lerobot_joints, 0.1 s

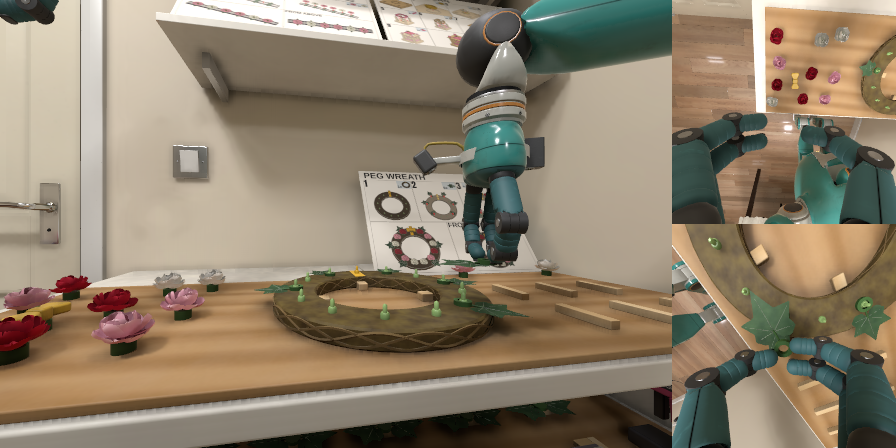R joints 119 85 -79 122 107 -88 90, 431 -230 937, 0 0 -100, 90 -44 0, 9, tips 0 -15 129, 12 14 131, -12 10 129. L joints 163 77 -106 81 -55 110 -53, 480 284 1179, 0 0 -100, 0 -100 0, 32, tips 0 25 130, 12 -24 131, -12 -24 131. Torso joints 383. Base. Head -9 0. Camera 184 -15 979, 99 -16 0, -16 -99 0
{"right_j1.pos": 119.5, "right_j2.pos": 84.6, "right_j3.pos": -78.7, "right_j4.pos": 121.6, "right_j5.pos": 106.6, "right_j6.pos": -88.1, "right_j7.pos": 89.6, "right_grip.pos": 8, "right_thumb_x.pos": 0.0, "right_thumb_y.pos": -14.8, "right_thumb_z.pos": 129.5, "right_index_x.pos": 11.5, "right_index_y.pos": 13.7, "right_index_z.pos": 131.2, "right_middle_x.pos": -11.5, "right_middle_y.pos": 9.8, "right_middle_z.pos": 129.1, "left_j1.pos": 163.3, "left_j2.pos": 76.5, "left_j3.pos": -105.9, "left_j4.pos": 81.0, "left_j5.pos": -55.5, "left_j6.pos": 110.2, "left_j7.pos": -52.9, "left_grip.pos": 26, "left_thumb_x.pos": 0.0, "left_thumb_y.pos": 25.4, "left_thumb_z.pos": 129.6, "left_index_x.pos": 11.5, "left_index_y.pos": -24.1, "left_index_z.pos": 130.6, "left_middle_x.pos": -11.5, "left_middle_y.pos": -24.1, "left_middle_z.pos": 130.6, "t1.pos": 382.8, "forward.pos": 0.0, "left.pos": 0.0, "turn_left.pos": 0.0, "pan.pos": -9.4, "tilt.pos": 0.0}

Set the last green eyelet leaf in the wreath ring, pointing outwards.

{"right_j1.pos": 121.3, "right_j2.pos": 75.7, "right_j3.pos": -78.4, "right_j4.pos": 119.5, "right_j5.pos": 106.4, "right_j6.pos": -88.2, "right_j7.pos": 81.7, "right_grip.pos": 0, "right_thumb_x.pos": 0.0, "right_thumb_y.pos": -12.7, "right_thumb_z.pos": 127.8, "right_index_x.pos": 11.5, "right_index_y.pos": 8.8, "right_index_z.pos": 129.2, "right_middle_x.pos": -11.5, "right_middle_y.pos": 9.6, "right_middle_z.pos": 128.9, "left_j1.pos": 163.4, "left_j2.pos": 76.6, "left_j3.pos": -105.8, "left_j4.pos": 80.9, "left_j5.pos": -55.5, "left_j6.pos": 110.3, "left_j7.pos": -53.0, "left_grip.pos": 26, "left_thumb_x.pos": 0.0, "left_thumb_y.pos": 25.1, "left_thumb_z.pos": 130.0, "left_index_x.pos": 11.5, "left_index_y.pos": -24.1, "left_index_z.pos": 130.5, "left_middle_x.pos": -11.5, "left_middle_y.pos": -24.1, "left_middle_z.pos": 130.5, "t1.pos": 382.0, "forward.pos": -0.1, "left.pos": 0.0, "turn_left.pos": 0.0, "pan.pos": -9.4, "tilt.pos": 0.0}
